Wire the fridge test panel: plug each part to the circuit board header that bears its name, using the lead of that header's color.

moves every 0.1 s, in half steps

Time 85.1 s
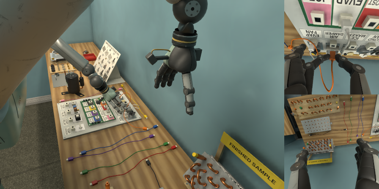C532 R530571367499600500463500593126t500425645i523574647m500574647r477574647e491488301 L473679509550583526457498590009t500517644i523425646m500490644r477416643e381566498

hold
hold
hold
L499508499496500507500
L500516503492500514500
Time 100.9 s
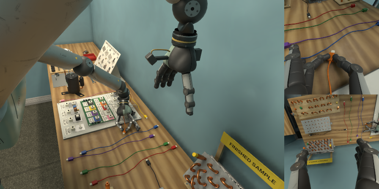C532 R530571367499600500463500593126t500425645i523574647m500574647r477574647e491488301 L486696466507564423400509498004t500511643i523410640m500489646r477420644e435596467

hold
Lt500494498i500501500m500514494r500501500
Lt500498499i500501500m500505498
Lt500501500i500499500m500499500r500500501
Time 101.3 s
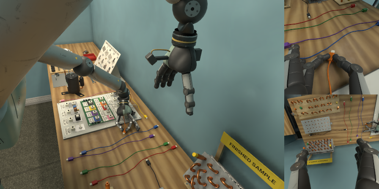C532 R530571367499600500463500593126t500425645i523574647m500574647r477574647e491488302 L486696466507564423400509498004t500511643i523412640m500489646r477420644e435596467

Lr500500501
Lt500501500m500499500r500501500
Lt500501500r500500499
Lt500504500m500499500r500499499
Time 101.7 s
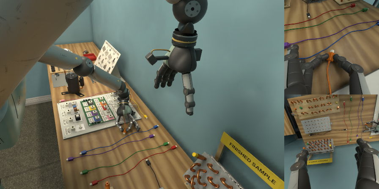C532 R530571367499600500463500593126t500425645i523574647m500574647r477574647e491488302 L486696466507564423400509498009t500512643i523410639m500485646r477418644e435596467

Lt500509501i500496497m500494500r500495497
Lt500515501i500492494m500490500r500491495
L494504494t500511501i500490492m500492500r500484489
Lt500506501i500491493m500496500r500485489
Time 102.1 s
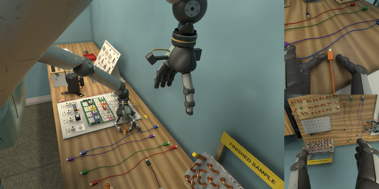C532 R530571367499600500463500593126t500425645i523574647m500574647r477574647e491488301 L485697466507564423400509499025t500521644i523406636m500478646r477410639e434597467

Lt500505502i500494495r500486488
Lt500505502r500494494
Li500499499r500499499
L493498493t500506502i500497498r500499499
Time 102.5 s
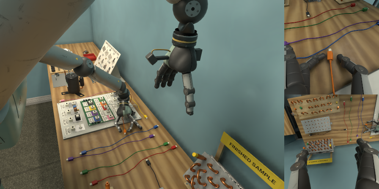C532 R530571367499600500463500593126t500425645i523574647m500574647r477574647e491488301 L486697466506564423400508498029t500523644i523400631m500476646r477399631e435597467

L494486494500498500500t500506502m500500501
L496474496500494500500i500498498
L497464497500484500500t500501500
L494462500501474501500t500498500
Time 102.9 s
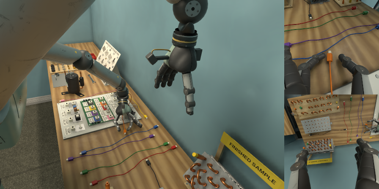C532 R530571367499600500463500593126t500425645i523574647m500574647r477574647e491488301 L485693466511564424401507492034t500528646i523397629m500476647r477399631e431589476

L496468501501474501500t500497499
L496480501500482500500
L497492497499490501500
L500494497499492501500
